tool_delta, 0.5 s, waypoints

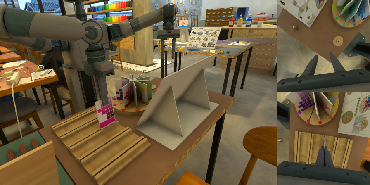R -155 293 554, 0 100 0, 71 0 -70, 3. L 173 241 1018, 0 100 0, -100 0 0, 52. Base. Camera 431, -2 43 90, 100 6 0

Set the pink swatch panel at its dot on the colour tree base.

R570461366500500515497 L500500500 B500500500
